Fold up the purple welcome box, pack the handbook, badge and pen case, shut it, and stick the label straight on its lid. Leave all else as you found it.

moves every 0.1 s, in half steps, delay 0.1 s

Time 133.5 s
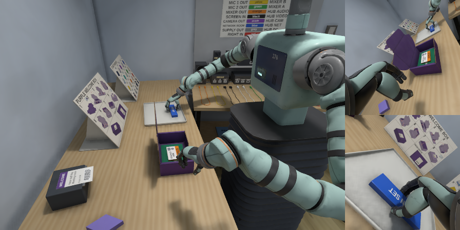C528 R496640527497600500401497483033t513515604i518560605m503561605e583568557 L511606362492598518574518435027t512481605i517441605m504441605e596590317

R502458499
R502442499
R502428499
R502434475
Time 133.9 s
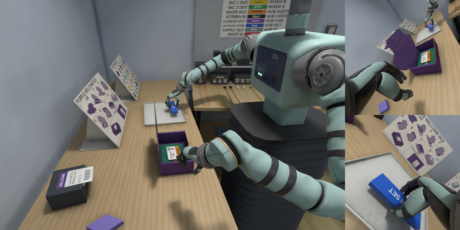C528 R496632528497600500401497483033t513515604i518560605m504560605e584563559 L511606362492598518574518435027t512481605i517441605m504441605e596590317

R505458430
R507478400501502497500
R506482391
R506480391
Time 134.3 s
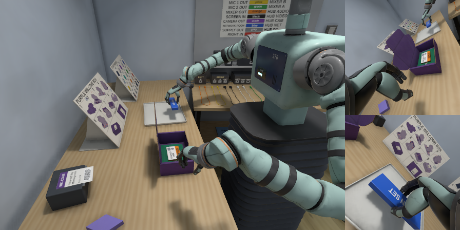C528 R497623514498600500401498484033t513515604i518560605m504560605e581563559 L511606362492598518574518435027t512481605i517441605m504441605e596590317

R507482393
R506484391
R507486390499502498500
R508488392
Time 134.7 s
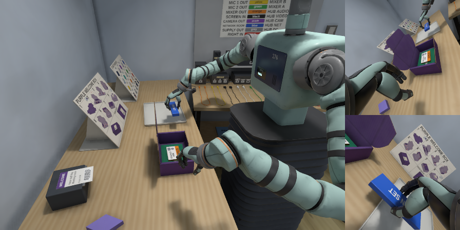C528 R498620491498600500401498485033t513515604i518560605m504560605e571576550 L511606362492598518574518435027t512481605i517441605m504441605e596590317

R507490393
R506494391
R507496393500502500500
R508496392
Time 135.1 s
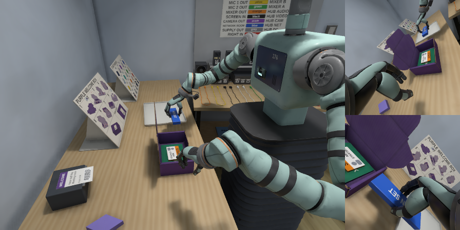C528 R499618467499600500401499486033t513515604i518560605m504560605e560588533 L511606362493598518574518435027t512481605i517441605m504441605e596590317

R506494391
R507494393
R507496393e470516400
R507496393499502498500t502518497i499489498e473508400
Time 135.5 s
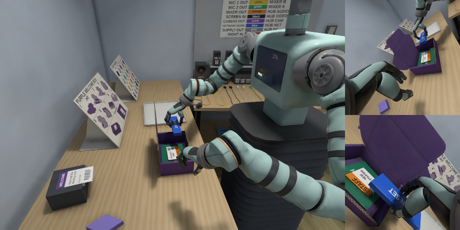C528 R500618442499600500401499487033t513515604i518560605m504560605e552596511 L511607362493598518574518435027t512481605i517441605m504441605e596590317

R508496395e478502400
R507494419e487498425
R505494463e494496466
Re497498495
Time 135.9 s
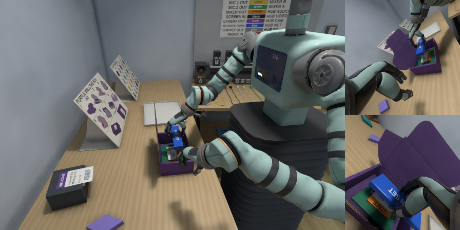C528 R501618419500600501401501488033t513515605i518560605m504560605e547597489 L511607361492598518574518435027t512481605i517441605m504441605e596590318

R502498506498500501500
R501498504
R494510502
R485532503498502501500
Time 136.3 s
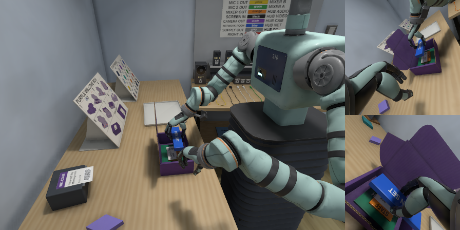C528 R501618420500600500401500488033t513515605i518560605m504560605e547597490 L511606362492598518574518435027t512481605i517441605m504441605e596590317

R483550504
R488558503
R492552503e497496509
R498540504e497496507
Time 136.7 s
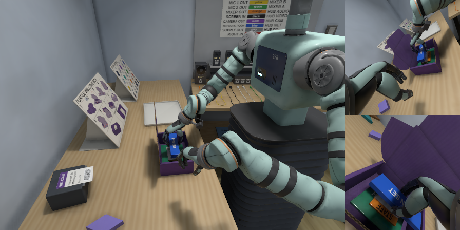C528 R497628419500600500401500489033t513515605i518560605m504560605e547597492 L511607361492598518574518435027t512481605i517441605m504441605e596590317

R502528503e501498504
R504516502
R501506502
hold
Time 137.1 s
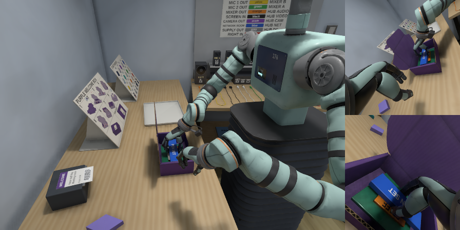C528 R497636419500600500401500489033t513515605i518560605m504560605e547596493 L511607362492598518574518435027t512481605i517441605m504441605e596590318

hold
R501500502t501513498i500491498m500495499 L499506532496522501500
R501498502t500505500i500497500m500498500 L498516563492544503500
R502486503t500499500i500501500m500501500 L498520573492550503500
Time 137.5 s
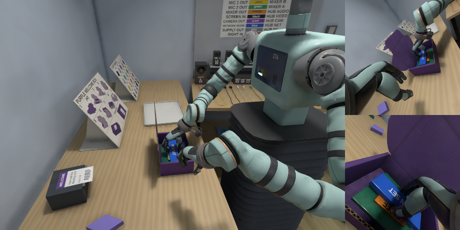C528 R497636419499600500401499489033t513515605i518560605m504560605e547596493 L511607364493598518569517430027t512481605i517441605m504441605e594590318

R507472503t500499500i500502500m500502500 L497518572492550503500e438506526
R508450502t500499500i500502500m500502500 L497518572491550504500e437504532
R511432502t500498500i500502500m500503500 L498522570491550504500e438502536
R517424503t500495500i500507500m500506500 L500538562492544503500e452508541
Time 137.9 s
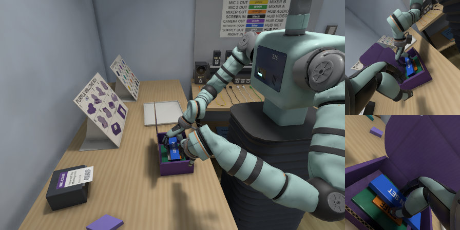C528 R498630420500600499401500488037t513512605i518562606m503562605e547597493 L510613380497599513537513408027t512481605i517441605m504441605e581591323

R516426506501500502500i500508500m500508500 L500552548494532502500e470516541
R501410516501500504500 L501534528497518499500
R485392529500500507500e485488491 L502510511
R477386534499500510500e477482491 L503498501
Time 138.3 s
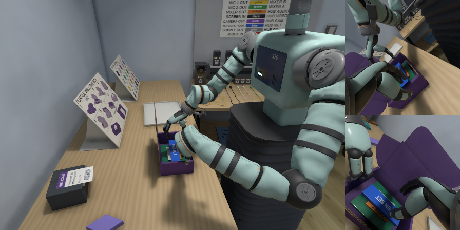C528 R499613421498600499401498488049t513508605i518569606m503569605e547597490 L510622390499600509512509401027t512481605i517441605m504441605e574593331

R474386536500500512500e465472494
R469386530501500509500t499500500e452458493
R458390520500500507500e449452481
R439408494500500507500e444440472
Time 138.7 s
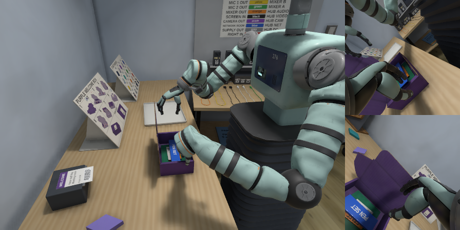C528 R493588429491600498401491488050t513508605i518570606m503571605e540591489 L510622390499600509512509401027t512481605i517441605m504441605e574593331

R428430473e443432471
R451458477
hold
R501496502
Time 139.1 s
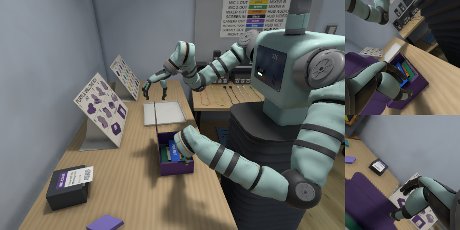C528 R480573425489599499401488488050t512508605i518570606m503571605e529579483 L510622390499600509512509401027t512481605i517441605m504441605e574593331

hold
hold
hold
R501500502 L498498501
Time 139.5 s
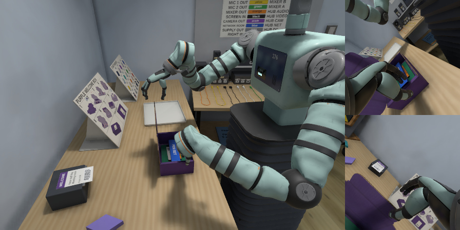C528 R480573425488599498401488488050t512508605i518570606m503571605e529578483 L510622390499600509512509401027t512481605i517441605m504441605e574593331

hold
R502498503
hold
hold
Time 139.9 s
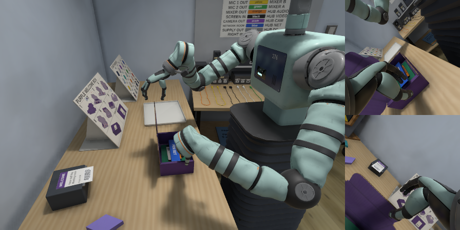C528 R479573425488599498401488488050t512508605i518570606m503571605e529579484 L510622390499600509512509401027t512481605i517441605m504441605e574593331

hold
R501514497499500498500t500503500i500496500m500495500 L502508499
R501532494501500497500 L502520499
R501538497501500497500i500496500m500495500 L503522501
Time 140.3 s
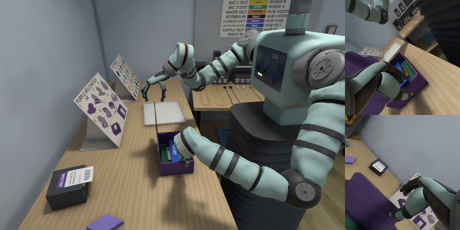C528 R479576425489599498401489488047t512509605i518569606m503569605e530579484 L510624389499600509512509401027t512481605i517441605m504441605e574593331

R503536501t500504500i500495500m500495500 L502518503
R504528502i500495500m500495500 L501510502
R502516503t500504500i500494500m500495500 L502504499498500501500
R501506502t500505500i500494500m500495500
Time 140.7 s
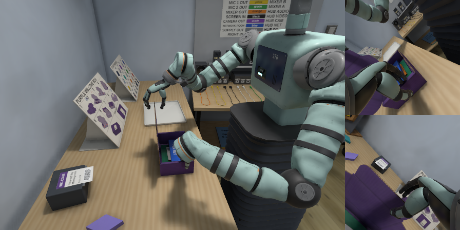C528 R480584425490599498401489488037t513513605i518562606m503562605e532582487 L510626390499600509512509401026t512481605i517441605m504442604e575595332

Ri500493500m500495500 L502504499
Rt500505500i500493500m500495500 Lm500498502
Rt500506500i500493500m500495500 Li501500500
Rt500506500i500493500m500495500
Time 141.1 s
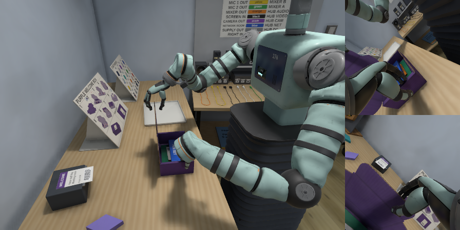C528 R480584425490599498401490488026t513517605i518555606m504557605e532582487 L510626390498600509512509401026t512481605i517441605m504442604e575595332

Rt500506500i500493500m500495500
Rt500506500i500493500m500495500 Lm499497502
Rt500507500i500493500m500495500
Rt500507499i500493499m500495500
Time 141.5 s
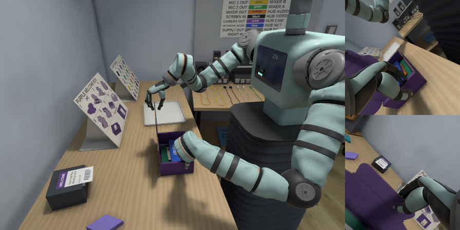C528 R480584425490599498401489488012t513524605i518547606m504551605e532582487 L510626390498600509512509401026t512481605i518441605m504442605e575595332

Rt500507499i500495499m500495500
Rt500506500m500495500 Li499500500m500496502
R503498501501500504500t500501500m500495500
R518500502498502523500t501508497i499492497m500498498
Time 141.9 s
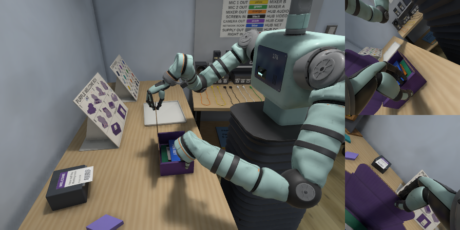C528 R480584425489599498401489488001t513530605i518543606m504545606e532582487 L510626390498600509512509401026t512481605i518441605m503442605e575595332

R538502506495502544500t502518492i498485493m500496496
R553506508493500559500t503525487i498481490m500494495e528526568
R560512508492500565500e528520572 Lm499496503
R555516507492498560500t503523489i497481490m501493497e525514560
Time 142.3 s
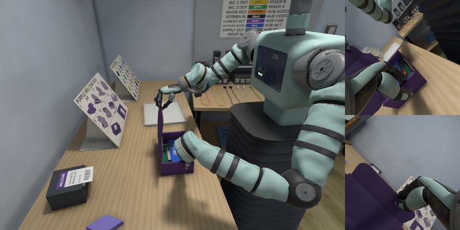C528 R487585425455589495411455490000t513533604i518542605m503543604e536587496 L510626390498600509512510401027t512481605i517441605m504442605e575595332

R540518507494498557500e519508547 Lm499495503
R519522504493500552500e509500532
R498524501494500549500e501494521 Lm500495502
R486532500496498548500e499496510
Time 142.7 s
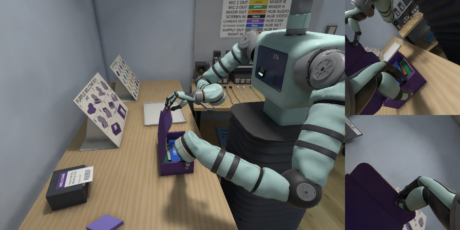C528 R493587426420559491442419494000t513533603i518543606m504544604e540588506 L510626390498600509512509401027t512481605i517441605m503441606e575595332

R480540499495498544500
R476544496496498534500t503521490i498479489
R475544498498500523500
R476540499500500514500 Li501500500
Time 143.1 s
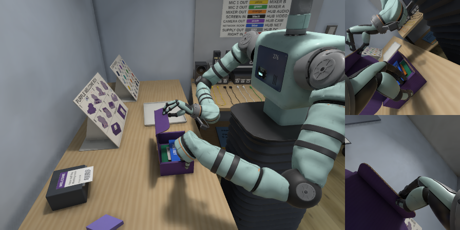C528 R489593426408536489464407496000t513533603i518543606m504544604e541589506 L510626390498600509512509401027t512481605i517441605m503442605e575595332

R479536497500500507500e497500485
R486524500499500503500
R496510501
R511492502502500489500
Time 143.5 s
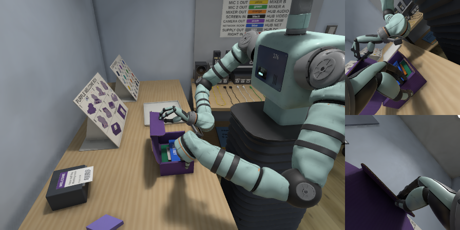C528 R486598425405529489471404497000t513532604i517543606m504544604e541589503 L510626390498600509512510401027t512481605i518441605m503441605e575595332

R522476505502500482500
R517482503 Li499500500m500495501
R506494501501500494500t503524489m500495498
hold
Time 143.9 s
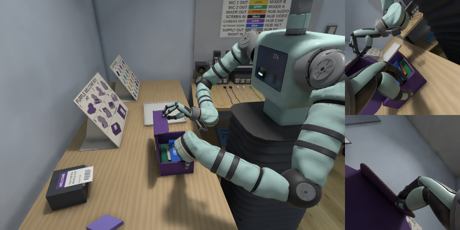C528 R489595426407536489464407496000t513532604i517542605m504542604e541589505 L510626390498600509512510401027t512481605i518441605m503441605e575595332

hold
R506488501501500487500t501513495i499490496m500498499 Lt500505499i499494500m500490501
R513476501502500475500t500500499i500499500m500500499 Li499493500m500489501
R511474502503500472500t500499500i500501500m500501500 Lt500504500i499492500m500489501
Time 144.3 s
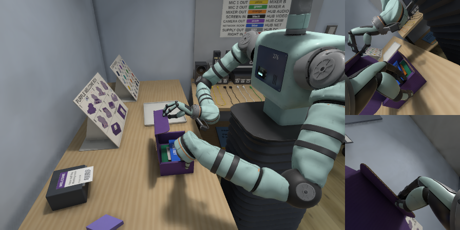C528 R490593426410543489458410495000t513531604i517542605m504543604e541589506 L510626389499600509512509401030t512482604i518440605m504438605e575595332

R513474506501500473500t500498500i500502500m500502500e497494507 Li500496500m500490501
R537462516498494471500t500499500i500505501m500503500e503496522 Li501500500m500494501
R557454532494486468500t500498499i500505500m500503500e514494543 L503490501500498500500m500504500
R544468550484474468500t500493500i500515499m500509501e514468587 L502452496504492495500i500502500m500506500
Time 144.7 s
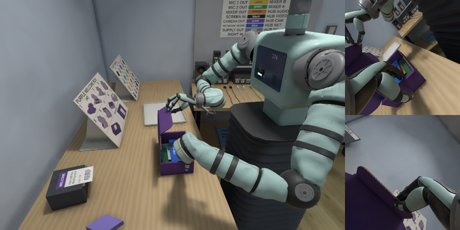C528 R498586429425564484436423493004t513528604i517543606m504546604e542588512 L509627389499600509512509401040t512485605i518435605m504430606e575595332

R517486563474464467500t500487500i500518500m500514501e509426628 L499420491511484488500m500506499
R503498567470460465500t500487500i501519499m500516501e517392644 L495436484519472478500i500501500
R499500568470460462500t500492500 L490464478525462469500
R499500568469460460500m500507500 L489478472529458467500
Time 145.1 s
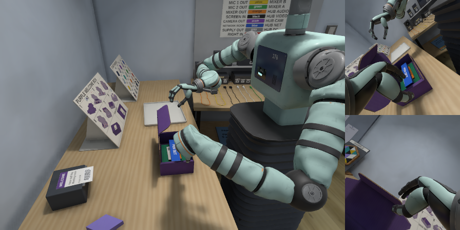C528 R501585440449573455423438487031t513517604i517561606m504560605e545574533 L509615387509598520530516406037t512485605i518436605m504436605e574591328

R498502566468462461500i500502500 L492482469529456467500
R486512566462472463500 L495482470529456467500
R469524566458484461500 L493482471529456467500e526508492
R454538561455498460500 L493482471529456467500e528510496
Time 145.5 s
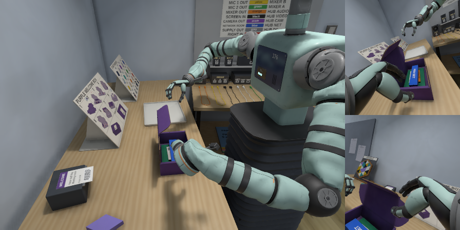C528 R500587453483567428411458481037t513515604i518564605m504564605e557553553 L507611381522586546564523426037t512485605i518436605m504436605e579591324

R445546555453512461500 L491484472530456469500
R443550552453518461500 L489488472533458474500
R443550544456518462500 L488490470535458477500
R445548519462510467500 L484494472538456482500
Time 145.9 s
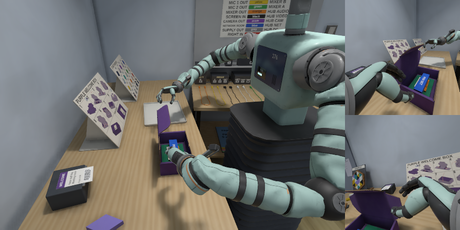C528 R486598466494537407401487501037t513515604i518564605m504564605e565567552 L504607375518564575590519461037t512485605i518436605m504436605e588594323

R450544492469502475500 L483498473541456485500
R470526486483498485500 L480500473542456487500
L478502474542456487500
R502498499 L482502476542456487500
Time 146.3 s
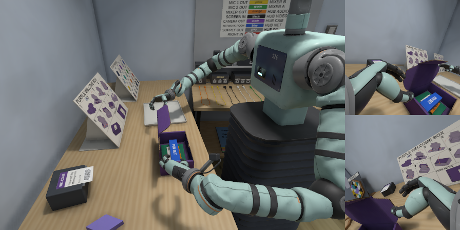C528 R479604464498524403400500502037t513515604i518564605m504564605e560572547 L499606370499540592599516494037t512485605i518436605m504436605e594598328

L482500483542458487500
L473500503536470489500
L465502523529482490500
L475502521517490494500
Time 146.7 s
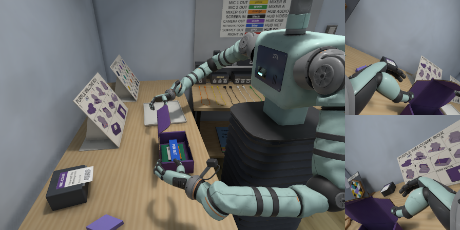C528 R479604464498524403400500502037t513515604i518564605m504564605e560572547 L491606369476511596597502524037t512485605i518436605m504436605e597605338

hold
hold
hold
hold
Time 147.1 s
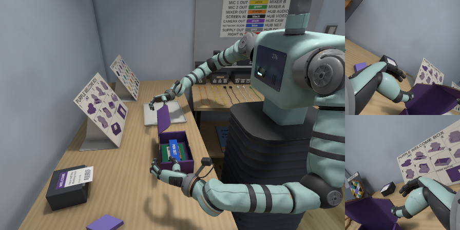C528 R479604464498524403400500502037t513515604i518564605m504564605e560572547 L490606370474509596597500526037t512485605i518436605m504436605e597605339

hold
L502496499
hold
hold
hold
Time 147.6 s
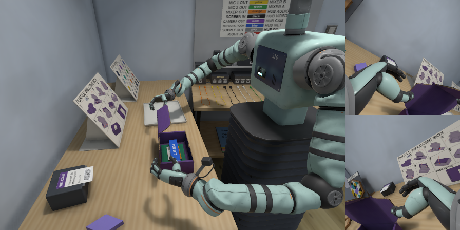C528 R479604464498524403400500502037t513515604i518564605m504564605e560572547 L490606370474509596597500526037t512485605i518436605m504436605e597605339

Le499496491
Le499484465
Le498472446
Le494466444
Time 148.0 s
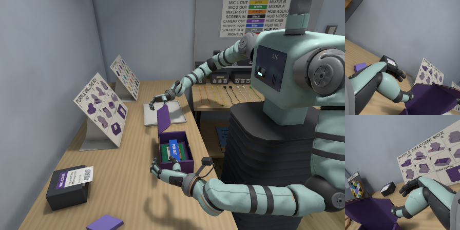C528 R479604464498524403400500502037t513515604i518564605m504564605e560572547 L490606371474509596597500526037t512485605i518436605m504436605e597602332

R502498492t500505500i500495500m499496500 L499498506t501496500i500504500m500504500e490472459
R500504478499502498500 L492500524500502500500t501495500e480488487
R500506467t500505500i500494500m500496500 L487502539t500495500i500505500m500504500e476500506
R501506461500502500500t500504500i500494500m500496500 L487500542t500495500i500504500m500504500e478504514
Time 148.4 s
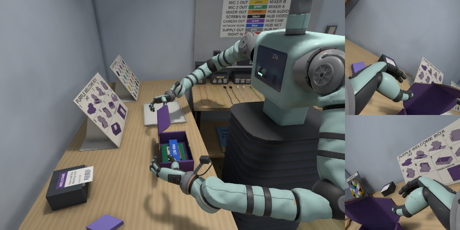C528 R479605461497524403400500503030t513518604i518560605m503561605e559573545 L489606374475509596597500525030t513482605i518439605m504439605e595598327

R500506464t500503500i500494500m500496500 L491500537t500495500i500504500m500504500e484506513
R501502473t500503500i500494500m500496500 L496498527t500495499i500504500m500504500e488504508
R502500484t500503500i500494499m500496500 L500498514t500495499i500504500m500504500e492502505
R503498493t500504500i500494499m500496500 Lt500496500i500504500m500504500e495500503
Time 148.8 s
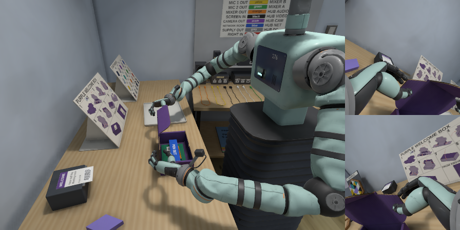C528 R478607454497524403400500503019t513522604i518553605m503556605e557578541 L487607381475509596597500525019t513476604i518445605m504444605e592599330

Rt500504500i500495500m500496500 Li500504500m500504500
Rt500504500m500496500 Lt500497500i500504500m500504500
Rt500504500i500496500m500496500 Lt500496500i500505500m500504500
Rt500504500i500495500m500496500 Lt500496500i500505500m500504500
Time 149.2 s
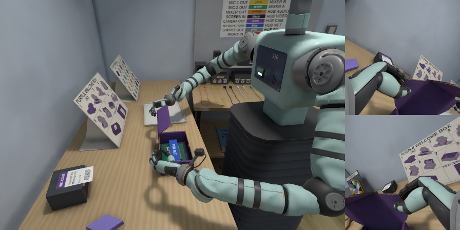C528 R479607454497524403400500503011t513526604i518548605m503552605e557578541 L487607381475509596597500525012t513473604i518449605m504448605e592599330

Rt500504500i500495500m500496500 Lt500496500i500505500m500504500
Rt500504500i500495500m500496500 Lt500496500i500505500m500504500
R507498500500506500500t500504500i500499499m500496500 L506498501500494500500t500496500i500505500m500504500
R518498498500524500500t499504500m500496500 L515500505500476500500t500496500i500505500m500504500
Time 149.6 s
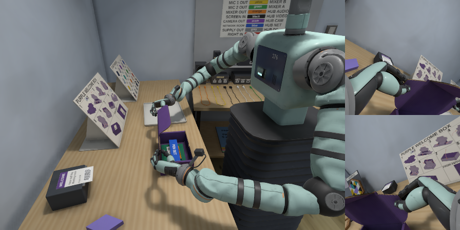C528 R479607454496524403400500504003t513530604i518544606m503547605e557578541 L487607381474509596597500526002t513469604i518454606m504453605e592599330

R528498496500540500500t499499500m500495500 L525498510501460502500t499500500i500501500m500505500
R538500496500546500500t500503499i500495499m500500499 L536496512503456505500t500494498i499505498m500501499e499446429
R543502493499546503500t501511496i499491497m500498499e598588441 L544502512506454506500t501487495i499509496m500503498e503472465
R545504488499550503500t503519493i499488495m500497498e605590412 L543508518507450503500t503479491i499512494m500504497
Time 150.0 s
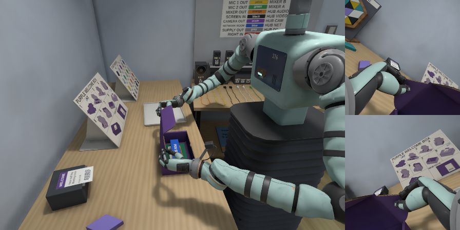C528 R485608454465524409407500536000t513531605i518542605m503545605e576595534 L493608383444506583583501556000t512469605i517457606m504455605e595592320

R547506481498560501500t503520492i498486494m500495497 L543508529503442501500t504479491i499510495
R546508475497564499500t503518493m501494497 L540508539497438495500
R540508467500560500500t502517493i496485493e606550314 L530506542486440483500t503481492
R533508462500550500500e577520340 L524506544485452474500t503484493i499512494m500506497
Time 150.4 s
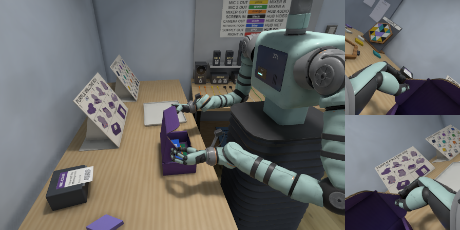C528 R493609451433524430428500569000t513533604i520542605m504545605e596609511 L500609387417509555555500583000t513465604i517456606m504454605e603602332

R524508463500534500500e549502385 L517508544490468478500
R520512468500520500500e524498441 L512514537494480487500
R522520476e512498485 L516524528497490492500
R523530485t501519492m500498499e513498506 L520534520499494496500
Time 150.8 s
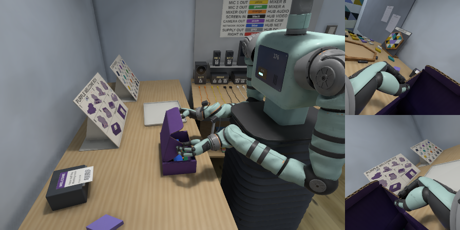C528 R498612446419524447445500584000t514531605i519542606m504543604e608611487 L504611394409523534535500594000t514467604i515456605m503455604e607611354

R522540490500494500500e514496517 L520542513501488497500t500482493m501504498
R519544492502490499500e511498524 L518546510501482497500e505504530
R514542496501490497500 L514544507500478500500e494504530
R508538497501490497500 L508538505500474500500e495504544
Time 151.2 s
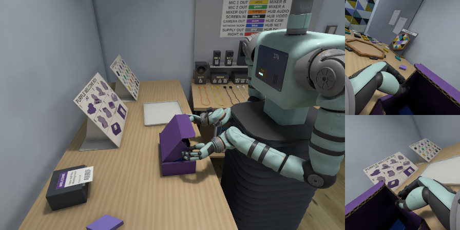C528 R504620445420523445443499582000t513532604i519544606m504544605e612610490 L509620396406523523524500597000t513466604i514455605m504455605e610611360

R503528498501490497500 L504528502501474497500
R501516497501490497500t505519492 L501518502501478497500t500484493i502515494
R501508497 L498510501501488497500
Rt507518493
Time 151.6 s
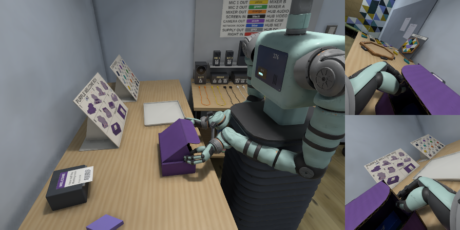C528 R504625445423523441439500579000t510531604i519544606m504544605e612610494 L510624396403523506507500600000t513466604i515455605m504455605e610612370

Rt508520492i497482492
hold
Ri497482492
R499498498499498498500t504512496i499489496m500498499
R499496498t500502500i500498500m500499500
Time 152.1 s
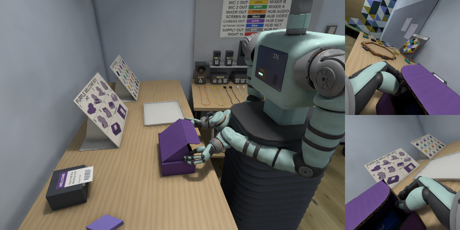C528 R505625445423524441439500579000t512531604i517544606m504545605e612610494 L510624395403523506506500600000t514466604i516456606m504455605e610612371

Rt499499500i501501500m500501500
R502494499t500499500i501501500m500502500
R503492501t501499499i500502500 Lt498484493i500514494
R504492502t501499499i500505501m500503500
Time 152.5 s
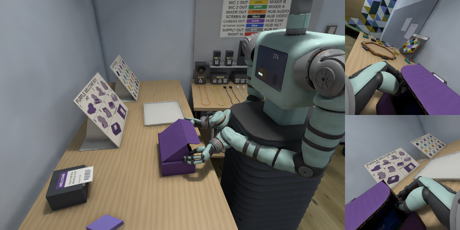C528 R505624445424524440438500579005t510528605i519546606m504546605e612610494 L510625395403523506506500600000t514466604i516455606m504455605e610612371

R513488516500496500500t501494499i500511499m500508500
R535476546502486499500t502487499i500518497m500513500
R538466573505472497500t502480499i499519498m500517500e535470609
R511462579505452497500t502479499i500519499m500518500e481456661 L499500503
